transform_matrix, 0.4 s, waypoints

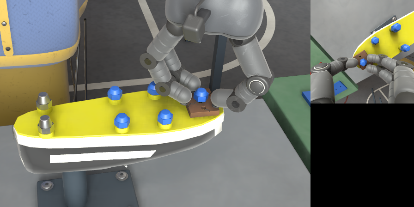R 551 336 173, 0 0 -100, -58 -82 0, 21, tips 0 -22 158, 15 21 159, -15 21 160. Camera 1050 174 568, -77 16 -61, 17 99 4
matrix: 0.818 -0.575 0.002 0.551 -0.575 -0.818 0.001 0.336 0.001 -0.002 -1.000 0.173; gripper: 0.021; thumb: 0.000 -0.022 0.158; index: 0.015 0.021 0.159; middle: -0.015 0.021 0.160

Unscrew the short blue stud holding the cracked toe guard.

matrix: 0.810 -0.586 0.000 0.551 -0.586 -0.810 0.001 0.335 -0.001 -0.001 -1.000 0.173; gripper: 0.010; thumb: 0.000 -0.017 0.158; index: 0.015 0.016 0.160; middle: -0.015 0.014 0.160
